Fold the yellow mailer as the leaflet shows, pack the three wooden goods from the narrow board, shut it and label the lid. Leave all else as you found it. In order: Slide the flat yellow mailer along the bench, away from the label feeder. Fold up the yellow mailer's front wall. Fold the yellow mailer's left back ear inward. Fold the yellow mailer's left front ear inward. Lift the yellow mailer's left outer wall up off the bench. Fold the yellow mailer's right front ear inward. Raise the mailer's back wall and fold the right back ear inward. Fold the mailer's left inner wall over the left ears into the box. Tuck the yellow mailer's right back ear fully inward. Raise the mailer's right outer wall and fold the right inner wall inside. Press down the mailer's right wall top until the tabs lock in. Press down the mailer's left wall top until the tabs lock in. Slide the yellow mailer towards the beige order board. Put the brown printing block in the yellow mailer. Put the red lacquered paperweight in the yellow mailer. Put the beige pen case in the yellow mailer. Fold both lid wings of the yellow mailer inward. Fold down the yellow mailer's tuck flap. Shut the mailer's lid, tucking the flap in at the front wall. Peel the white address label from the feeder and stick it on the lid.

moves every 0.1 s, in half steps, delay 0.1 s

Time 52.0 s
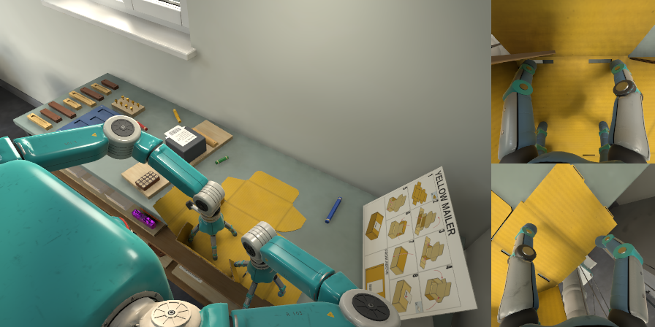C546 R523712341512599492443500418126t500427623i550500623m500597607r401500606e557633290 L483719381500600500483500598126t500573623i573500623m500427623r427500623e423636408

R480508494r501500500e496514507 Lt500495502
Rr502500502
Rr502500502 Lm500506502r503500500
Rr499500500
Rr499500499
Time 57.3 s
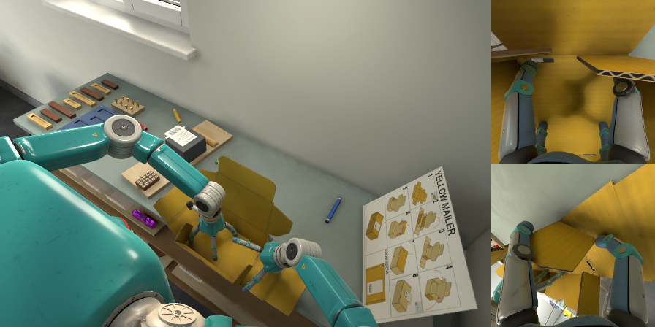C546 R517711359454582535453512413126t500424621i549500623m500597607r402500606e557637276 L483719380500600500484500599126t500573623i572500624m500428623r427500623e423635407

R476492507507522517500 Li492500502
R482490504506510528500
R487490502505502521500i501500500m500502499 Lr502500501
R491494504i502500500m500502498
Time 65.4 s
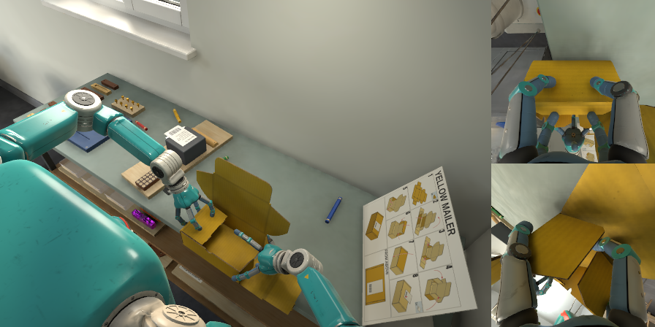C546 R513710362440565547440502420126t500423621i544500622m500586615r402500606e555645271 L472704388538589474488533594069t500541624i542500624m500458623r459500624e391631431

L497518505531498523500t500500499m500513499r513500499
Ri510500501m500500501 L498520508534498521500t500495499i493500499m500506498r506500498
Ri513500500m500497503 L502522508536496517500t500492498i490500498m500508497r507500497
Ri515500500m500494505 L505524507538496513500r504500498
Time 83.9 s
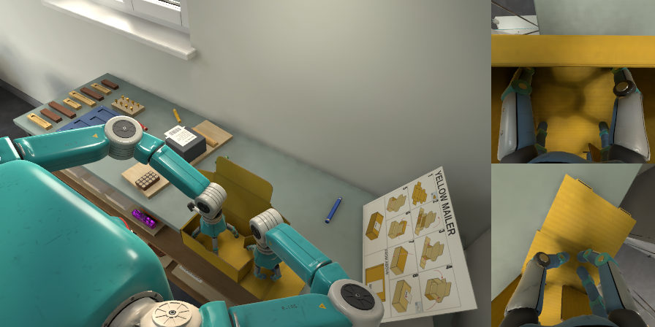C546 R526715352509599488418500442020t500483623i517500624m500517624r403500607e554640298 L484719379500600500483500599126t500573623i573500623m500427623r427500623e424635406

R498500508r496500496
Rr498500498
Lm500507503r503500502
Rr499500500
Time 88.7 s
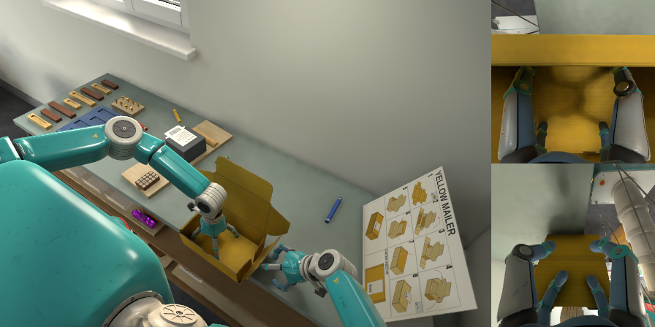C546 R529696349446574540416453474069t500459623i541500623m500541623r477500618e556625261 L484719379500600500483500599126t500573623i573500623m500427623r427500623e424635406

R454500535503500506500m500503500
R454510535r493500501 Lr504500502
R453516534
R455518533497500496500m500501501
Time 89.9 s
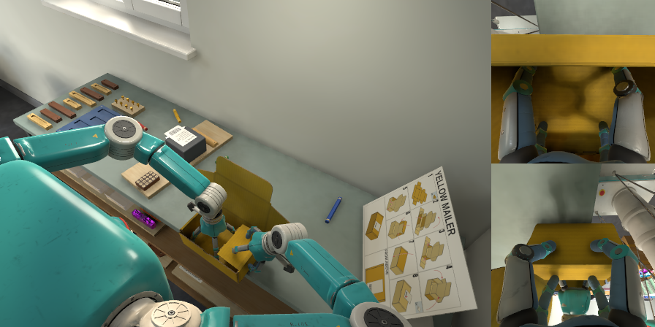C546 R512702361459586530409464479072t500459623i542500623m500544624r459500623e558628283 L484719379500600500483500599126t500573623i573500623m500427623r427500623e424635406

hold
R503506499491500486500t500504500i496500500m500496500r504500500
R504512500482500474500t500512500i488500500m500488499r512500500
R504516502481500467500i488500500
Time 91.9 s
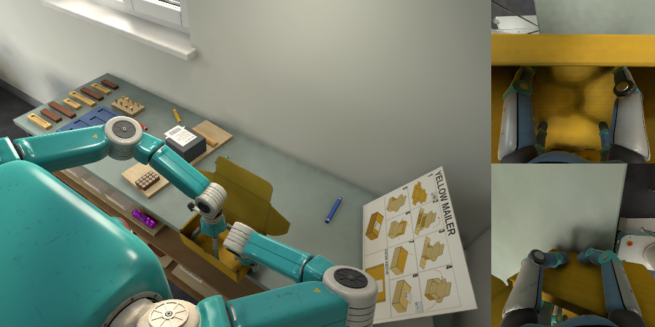C546 R516715364520594528404525488027t500482620i518500620m500522621r480500620e554636303 L484719379500600500483500599126t500573623i573500623m500427623r427500623e424635406

Rt500507496i487500494m500489495r513500494
R502502501t500507496i487500493m500490495
R504500500t500507496i486500493m500491496r512500494e502490501
R504498500t500507497i486500493m500492497r512500494e502490501
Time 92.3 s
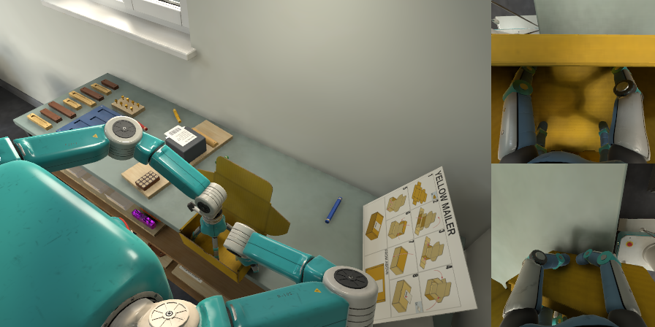C546 R516715363521594528404525488018t500485619i514500618m500516618r484500619e554636302 L484719379500600500483500599126t500573623i573500623m500427623r427500623e424635406

R503496499t500509497i484499492m500490496r515499493
R503496499t500509497i484499492m500490496r515499493 Lr504500501
Rt500509496i483499490m500489495r517499491
Rt500509494i481499488m501487493r518499489
R503500499t500510494i480499487m501486492r519499488
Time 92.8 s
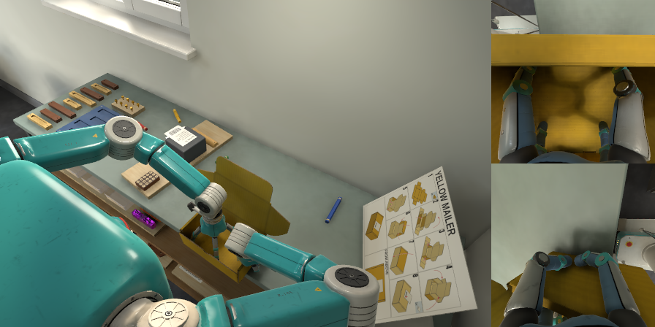C546 R517715363520594528404524488012t500488619i512500619m500514619r486500619e554635302 L484719379500600500483500599126t500573623i573500623m500427623r427500623e424635406

R503506499i479499486m501485492r520499487
R503510499t500511493i478499485m501484491r521499486
R503512499t500512492i477499484m501483490r522499485
Rt500513491m500480486 Lt500495502
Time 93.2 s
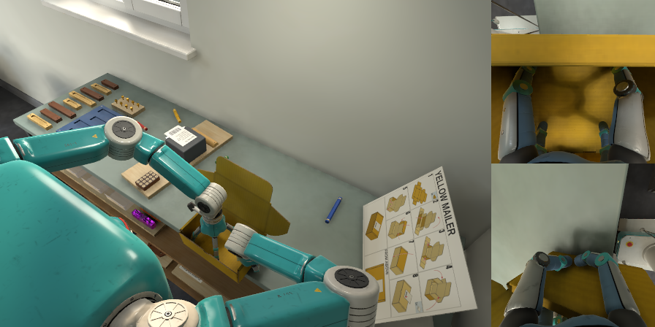C546 R517715363520594528404525488012t500489619i512500619m500514618r486500619e554635302 L484719379500600500483500599126t500573623i573500623m500427623r427500623e424635406

Rt500514491i477500483m500479486r523500484
Ri476500483m500478485r524500483
Rt500514490i475500482
Rt500505496i486500491m500487492r515500491
R503510499t500483504i511500503m500511503r490500502
Rt500468505i533500505m500531505r469500504
Rt500467505i539500505m500537505r463500504
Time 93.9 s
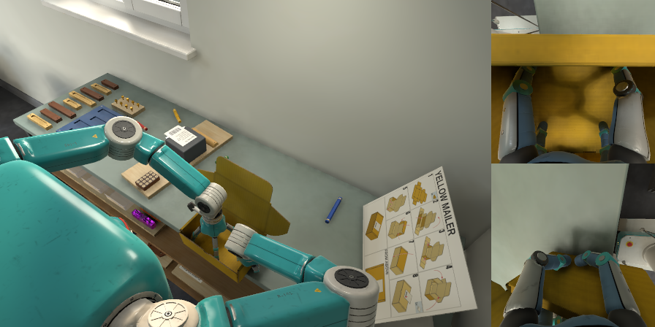C546 R517716363520594528404524488021t500482620i515500619m500517619r484500619e554635302 L484719379500600500483500599126t500573623i573500623m500427623r427500623e424635406

Rt500475501i531500502m500531502r468500502
Rt500488500i514500500m500524501r485500500
Ri508500499m500521500r496500500
Rt500499500i506500499m500521500r501500500
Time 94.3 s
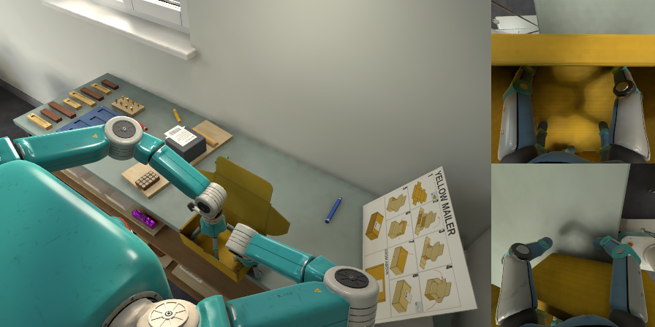C546 R517716363520594528404524488074t500452623i547500623m500539622r450500623e554635302 L484719379500600500483500599126t500573623i573500623m500427623r427500623e424635406

Rm500522499 Lt500494502
R496506498m500523500 Li491500504m500506503
R493506501i501500500m500523499
R490502502497500501500i498500501m500523499
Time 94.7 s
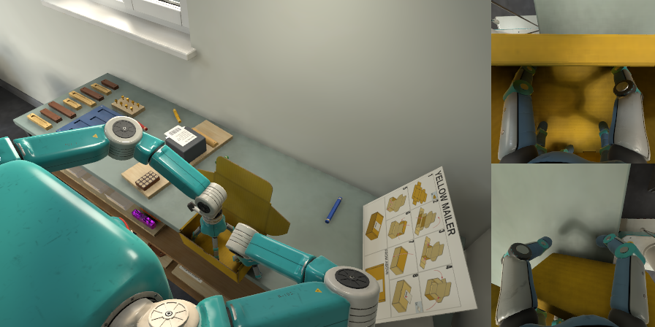C546 R517716363520594528404524488079t500451623i552500622m500544622r451500623e554635302 L484719379500600500483500599126t500573623i573500623m500427623r427500623e424635406

R488480501487500507500m500523499
R488454496475500516500
R490432497474500523500i498500500m500499500 Li491500503m500507502
R488424496477498526500m500487502 Lt500494503
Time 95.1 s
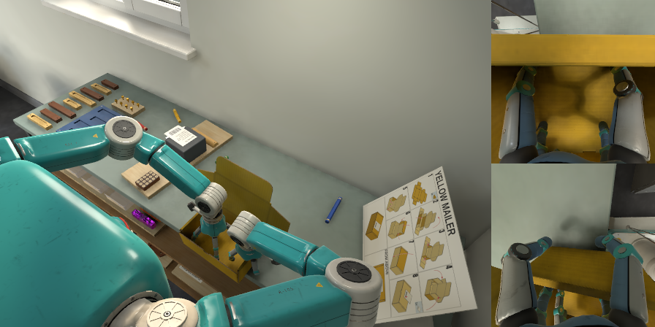C546 R515711363514597519402517486100t500451623i550500623m500564622r451500623e554631304 L484719379500600499483500599126t500573623i573500624m500427624r427500623e424635406

R484426500482498525500m500485502e503452499
R476434507488500523500m500489501e499464506 Lm500507502r503500502
R472464515493500517500e497482514 Lt500494502i491500502
R473496517m500497500e491506525
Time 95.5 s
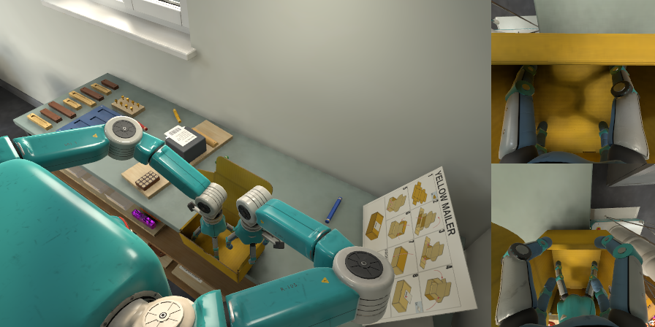C546 R510695363494600506401495485086t500451623i549500623m500551623r451500623e555621304 L484719379500600500483500599126t500572624i573500624m500427623r427500623e425634405

R484504514
R494502506 Lt500495502
hold
hold
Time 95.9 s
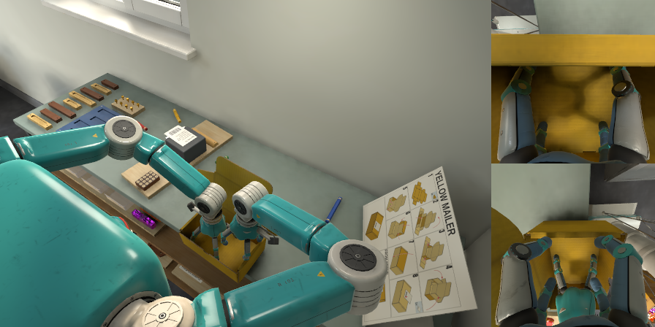C546 R506695365493600505401494484085t500451623i549500623m500549623r451500623e554622307 L484719379500600500483500599126t500573624i573500623m500427623r427500624e424634406

Lt500495501r503500500
hold
R504500497 Lt500496501
R506504494500498500500 Lr503500501
R505508491 L497506501i491500504
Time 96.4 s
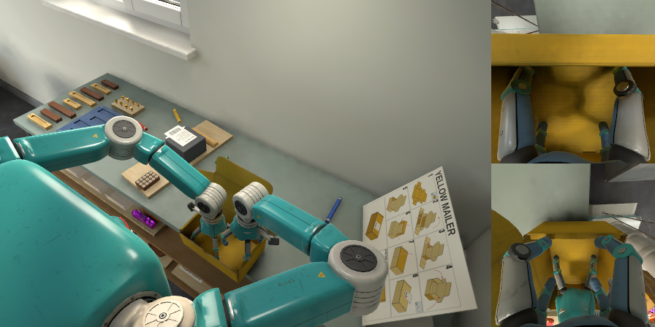C546 R507695365493600505401494484085t500451623i549500623m500549623r451500623e554622307 L484719379500600500483500599126t500573623i573500623m500427623r427500623e424635406

R503512495 L497480501
R501510498 L498444499
L498408499t500501500i499500500m500500501r500500501
L493392501t500503499i506500498m500495499r498500500e490428524
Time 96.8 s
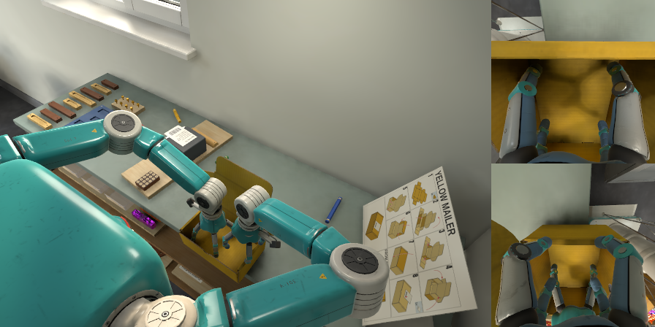C546 R508698364493600505402494484085t500451623i549500623m500549623r451500623e554623306 L484712379500600500483500599122t500569624i565500626m500433625r430500624e424631407

L482392508i507500497m500495498r498500499
L464406521t500502499i506500498
L439428538m500498499
L420452548499504497500
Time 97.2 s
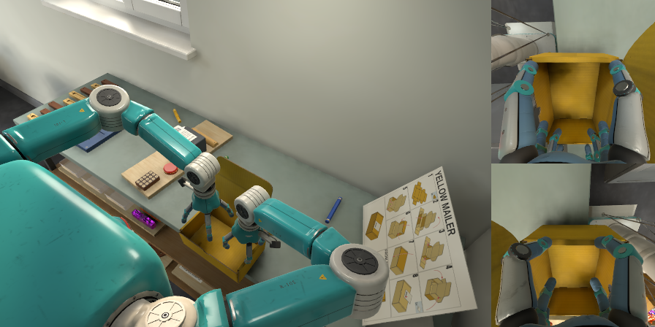C546 R508698364493600505402494483085t500451623i549500623m500549623r451500623e554623306 L478691383500600500483500599126t500572623i571500624m500429624r428500623e419617414

L410474554496510491500e396476567
L409494556491520484500e379492565
L409514556486528475500e363512558
L420530548486536470500
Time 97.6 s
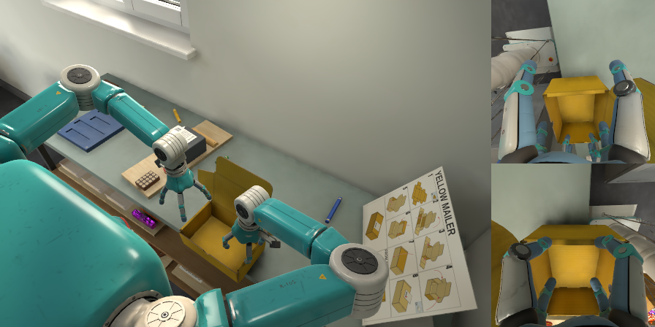C546 R507698364493600505402494483085t500451623i549500623m500549623r451500623e554623306 L460687395510599495494506600126t500573623i573500623m500427623r428500623e397611428

Ri500500501 L445538536490542468500
L471544521495548468500
L490548510499550468500
L500546504500544470500
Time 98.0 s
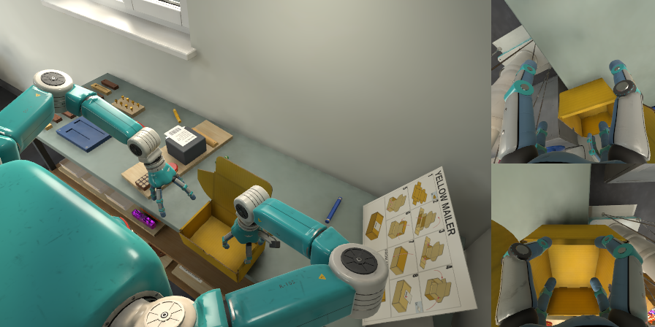C546 R507698364493600505402494483085t500451623i549500623m500549623r451500623e554623306 L450696402529594481529510595126t500573623i573500623m500427623r428500623e372619436

L501536503501536478500
L502522501501524485500
L500510500500512491500
hold
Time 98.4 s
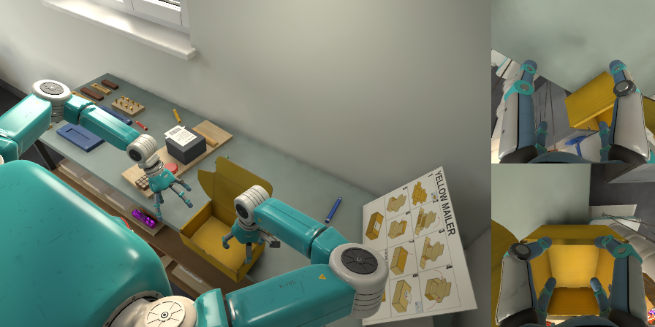C546 R507698364493600505402494483085t500451623i549500623m500549623r451500623e554623306 L451703402538588473551504586126t500573623i573500623m500427623r428500623e366627436

hold
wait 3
L500496496
Ri499500500
hold
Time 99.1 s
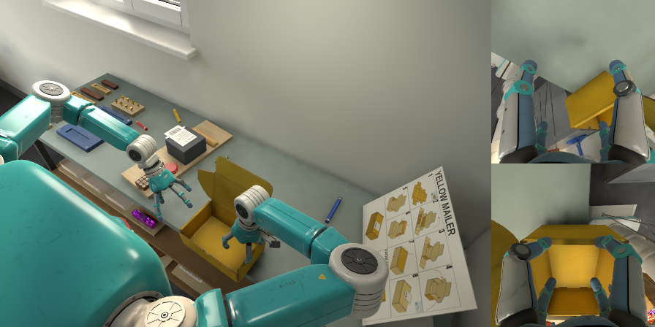C546 R507698364493600505402494484085t500451623i549500623m500549623r451500623e554623306 L450703402538588473552504586126t500573623i573500623m500427623r428500623e366628435

hold
Lt500511494i498500499m500489494r489500494
Lt500522486i488500504m500484491r482500490
Lt500524483i487500503m500483489r482500489
Li486500503m500484489r483500488
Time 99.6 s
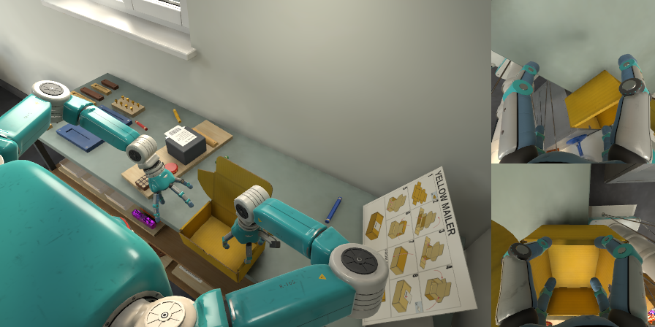C546 R507698364493600505402494483085t500451623i549500623m500549623r451500623e554623306 L451703402538588473552504586126t500587615i567500625m500417618r416500617e366628436

Lm500487490r488500491
Lt500502498i492500500m500492493
Li493500499r497500497
Li493500499
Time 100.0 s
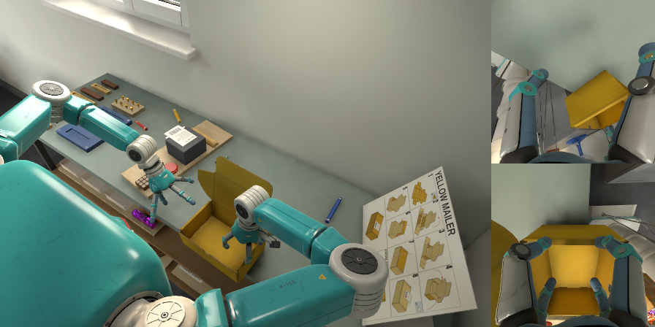C546 R507698364493600505402494483085t500451623i549500623m500549623r451500623e554623306 L451703402538588473552504586126t500598605i554500627m500403608r402500606e366628436

Li493500499
Li493500499
Li493500498
Li494500498
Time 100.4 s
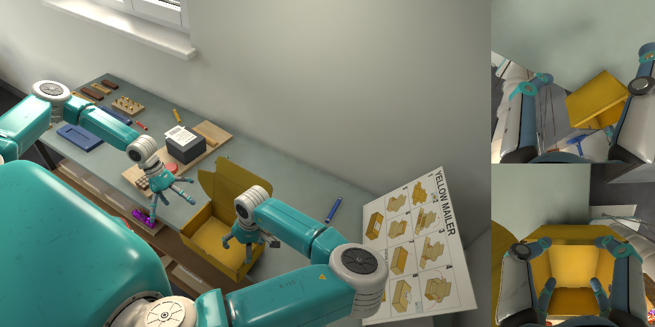C546 R507698364493600505402494483085t500451623i549500623m500549623r451500623e554623306 L451703402538588473552504586126t500598605i546500625m500403607r402500606e366628435

L501500498i495500498
L509510496498506492500
L521522491493510483500
L535528480490512476500
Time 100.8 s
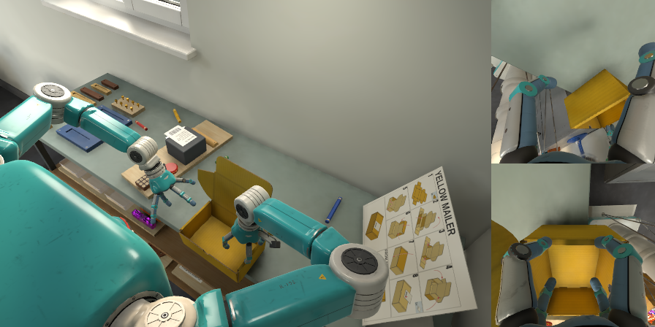C546 R507698364493600505402494483085t500451623i549500623m500549623r451500623e554623306 L452705401541586470554503584126t500598605i540500623m500403607r402500607e366629435

Ri500500499 L547530471489510474500
L553522465491506479500e529546488
L553512460493502487500e542532489
Ri500500501 L546504465497500494500e541520490
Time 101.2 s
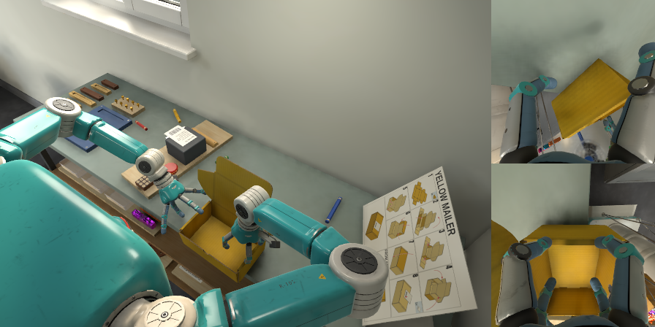C546 R507698364493600505402494483085t500451623i549500622m500549623r451500623e554623306 L463710395552576461559501580126t500598605i540500623m500403607r402500607e369640433

L535500473e533510493
L519496485
hold
hold
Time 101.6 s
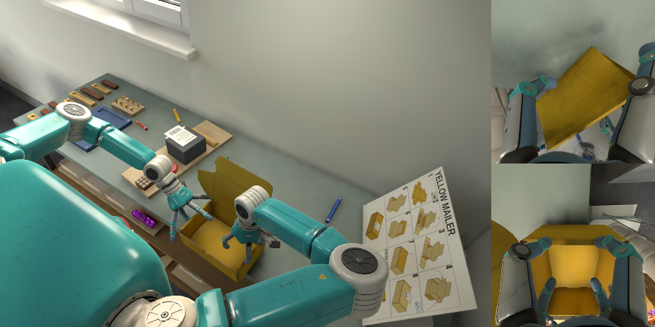C546 R507698364493600505402494484085t500451623i549500623m500549623r451500623e554623306 L469710390553575460559500580126t500598605i540500623m500403607r402500607e377643431

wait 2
Lt500496504m500505504
Lt500484513m500515511
Lt500483513
Lm500512508
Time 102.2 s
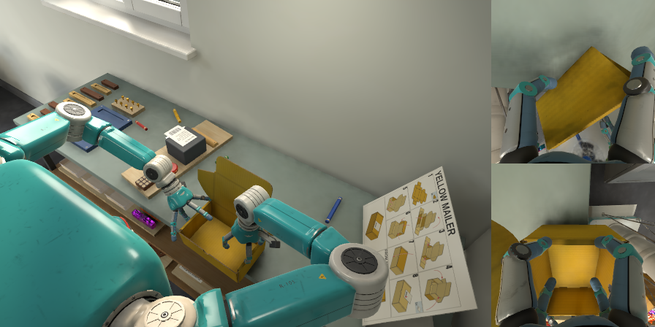C546 R507698364493600505402494484085t500451623i549500623m500549623r451500623e554623306 L469710390553575460559500581126t500590613i540500623m500410613r402500607e377643431

Lm500506504
Lt500496502
hold
hold
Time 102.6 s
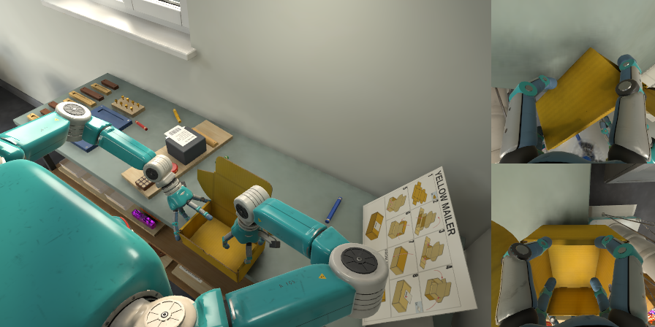C546 R507698364493600505402494484085t500451623i549500623m500549623r451500623e554623306 L469710390553575460559500581126t500581619i540500623m500418618r402500607e377643432

Ri499500501
Lm500502501
L499498497
Lm500503502
Ri499500500 Lt500499500m500507504
Lt500490505m500512506
Lm500511505
Lm500509504
hold
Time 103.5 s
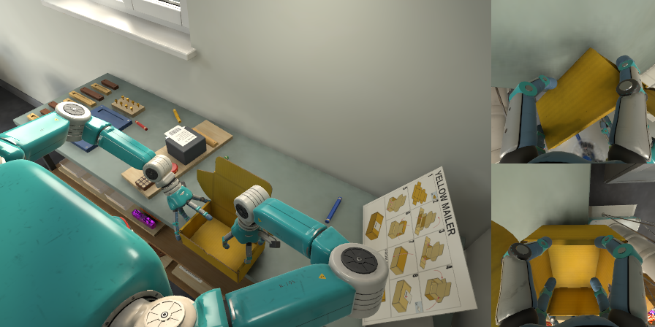C546 R507698364493600505402494483085t500451623i549500623m500549623r451500623e554623306 L469710390553575460559500581126t500580620i540500623m500421620r402500607e376642432

Lm499508504
Lm499508504
hold
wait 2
R498504499
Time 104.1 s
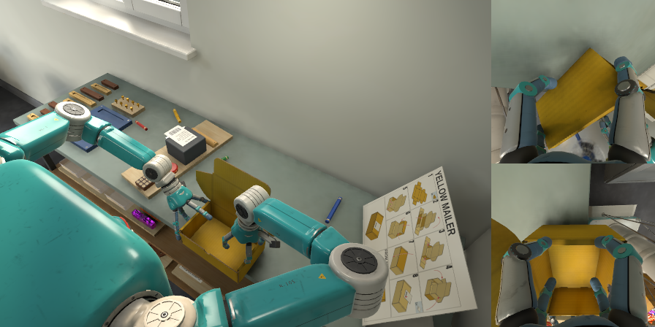C546 R507698364493600505402494483085t500451623i549500623m500549623r451500623e554623306 L469710390554575461559500581126t500578621i540500623m500421621r402500607e376642432

R498508499
R498514499
R498518499
R499520497i498500501
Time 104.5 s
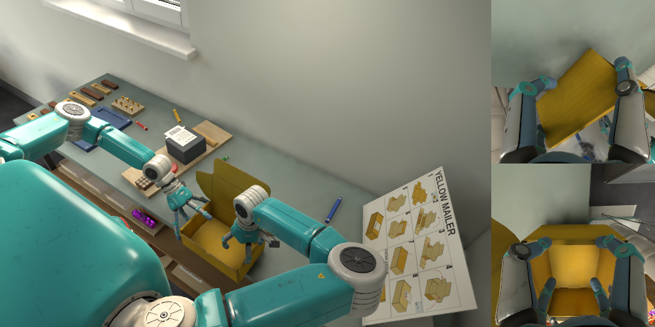C546 R507698364493600504402494483085t500451623i550500622m500549623r451500623e554623307 L469710390554575461559500581126t500578621i540500623m500421621r402500607e376642432

R499524497
Ri497500502
hold
hold
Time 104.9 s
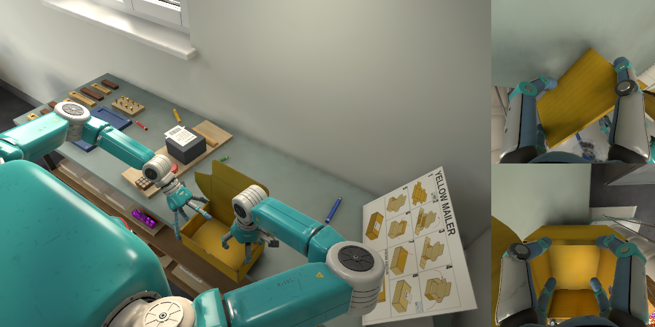C546 R507698364495600504401495484085t500451623i550500621m500549623r451500623e554624308 L468710390554575461559500581126t500578621i540500623m500422621r402500607e376642432

Ri496500503
Lt500492503
hold
Rt500500501
Ri495500504 Lt500493503m500508503
hold
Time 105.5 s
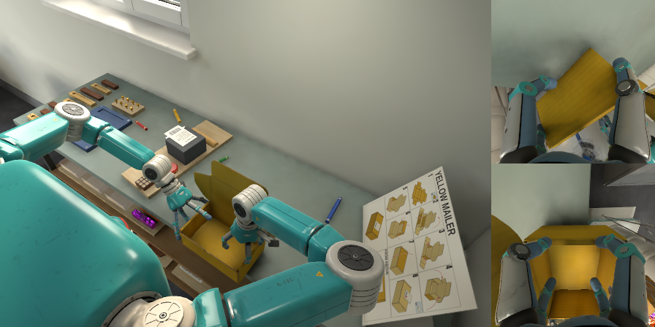C546 R507698364495600503401495484084t500451623i550500622m500549623r451500623e554624308 L469710390554575461559500581126t500577621i540500623m500422621r402500607e376642432

hold
Ri495500503
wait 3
R499528497i494500502
R499530497
R499532497
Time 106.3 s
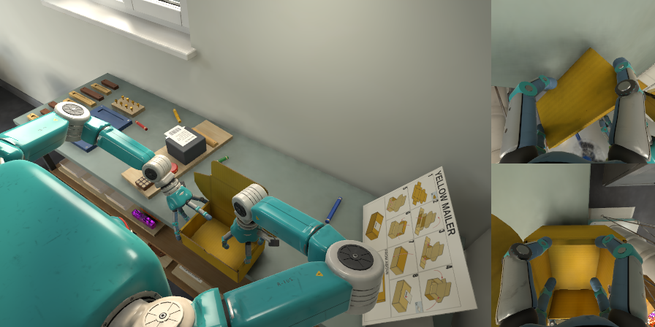C546 R507698364495600502402495483084t500451623i550500623m500549623r451500623e554624308 L468710390554575461559500581126t500577621i540500623m500423621r402500607e376642432

R499534497
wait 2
Ri493500503
Rt500499500
hold
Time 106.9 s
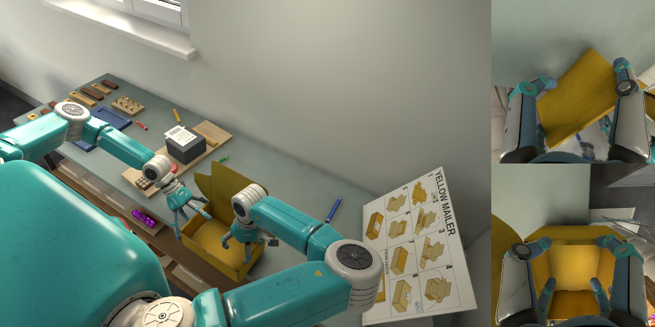C546 R507698364495600502401496483084t500451623i550500623m500549623r451500623e554624309 L468710390554575461559500581126t500577621i540500623m500423621r402500607e376642432

hold
Ri493500503 Lt500513492m500488493
Lt500521484m500483489
Rt500501500 Lt500518486m500483488
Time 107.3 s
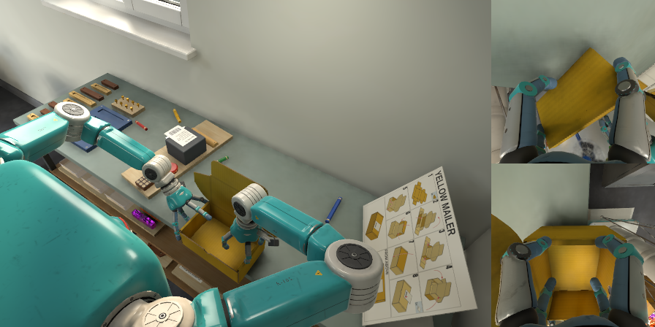C546 R507698364495600501402495483085t500451623i550500623m500549623r451500623e553624309 L468710390554575461559500581126t500578620i540500623m500421621r402500607e376642432

Ri492500503 Lt500511490m500487490
Lt500502498m500495495
Lt500499502m500499499
Lt500497503m500502501
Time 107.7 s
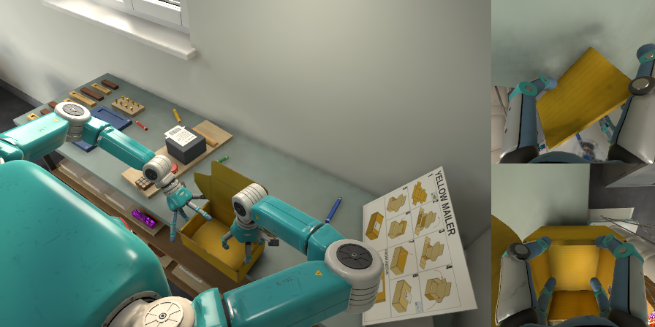C546 R507698364495600501402495483085t500450623i549500622m500549623r451500623e553624309 L469710389553575460559500581126t500597606i540500623m500404608r402500607e377643431

hold
Rt500502501
Ri492500504
hold
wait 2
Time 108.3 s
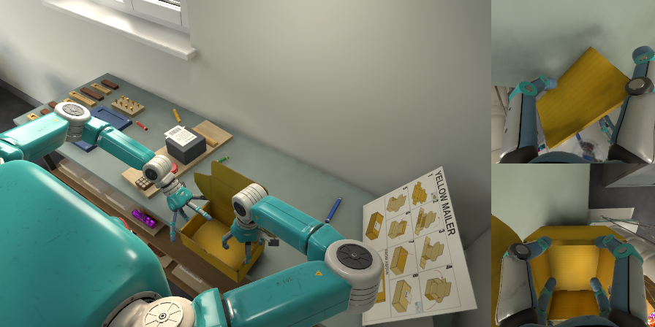C546 R507698364495600501402495483085t500451623i549500623m500549623r451500623e553624309 L469710390554575460559500581126t500594609i540500623m500406610r402500607e377643431

hold
Rt500503500 L503500504
Ri491500503
L504500502
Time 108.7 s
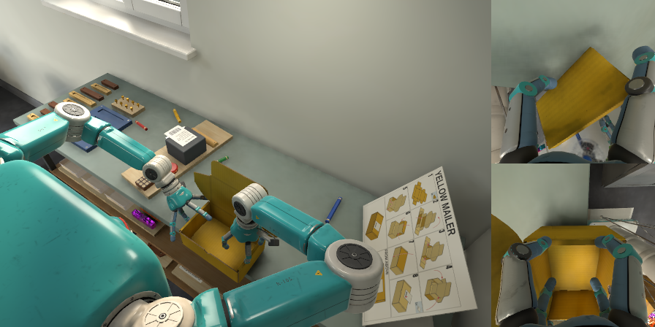C546 R507698364495600501402495483085t500451623i549500623m500549623r451500623e553624309 L469710390554575460559500581126t500594609i540500623m500406609r402500607e377643432

hold
hold
R499528497 L487498511
R499524497 L469498524
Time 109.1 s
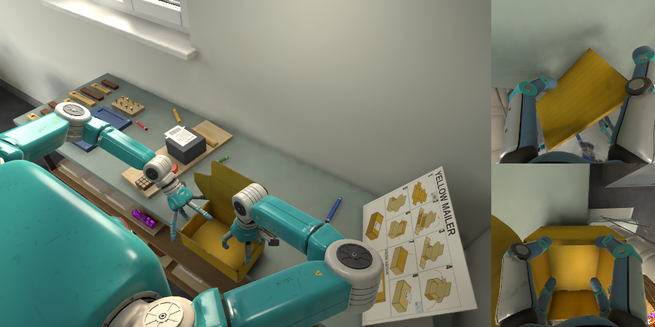C546 R507698364495600501402495483085t500451623i549500623m500549623r451500623e553624309 L469710390553575460559500580126t500594609i540500623m500406609r402500607e377643431

R499520497 L454492535503500504500
R499516497t500503500 L448484538506500510500
Ri492500502 L448474538509496516500
L452466531510492524500
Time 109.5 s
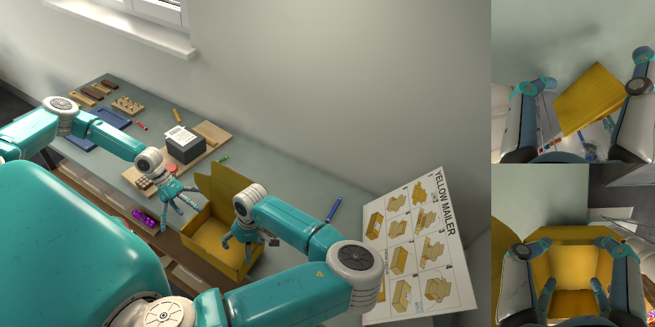C546 R507698364494600502402494483084t500452623i548500624m500549623r451500623e554624308 L458708398550578463559500581126t500594609i540500623m500406609r402500607e368639433

L464458521509486530500
Ri493500501 L476456512508482532500e519434508
L489472503505488521500e519460503
L497490501502496508500
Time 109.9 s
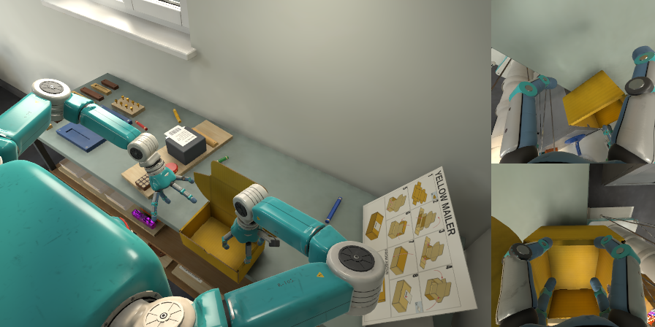C546 R507698364493600502402494483083t500453623i548500624m500549623r451500623e554624308 L451700402536589474550506587126t500594609i540500623m500406609r402500607e367626436

Ri494500501
Rt500500499
Ri494500501
hold
Rt500499500
Rt500499501 L501498498
hold
Rt500499501i494500502
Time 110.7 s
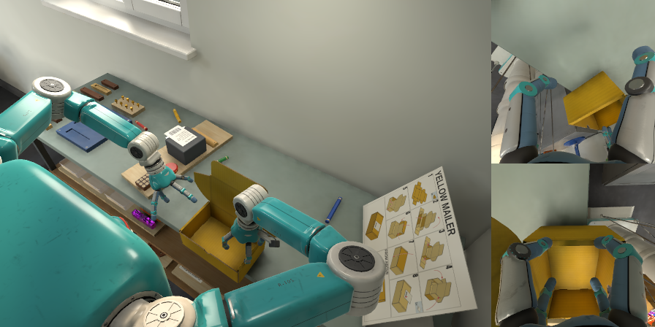C546 R507698364493600502402494483084t500452623i548500623m500549623r451500623e554624308 L451700402535590474549506587126t500594609i540500623m500406609r402500607e368625436

Ri495500502
hold
Rt500499500 L504488497499488506500t500475514i509500500m500530514r534500517
L508470493499466520500t500467514m500534514r537500517
L516458488498452529500m500530511
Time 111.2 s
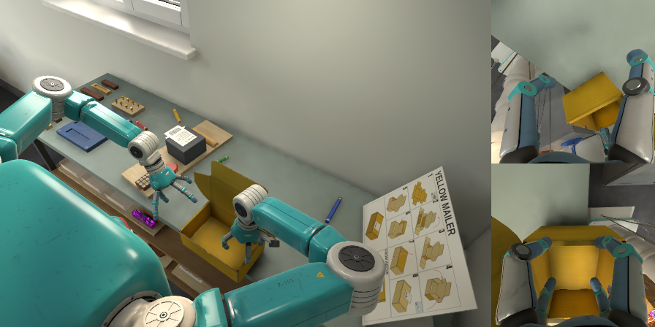C546 R507698364494600502402494483085t500451623i548500623m500549623r451500623e554624307 L451698402533591476542508590126t500583617i543500623m500418617r416500616e369624436

L520456484499446531500t500485503m500519503r520500503
Ri495500502 L534466475502450530500t500493501m500514501r514500501
L556482462504458527500t500497500m500512500r512500500e606476475
L575496454506466523500t500497500m500505500r505500500
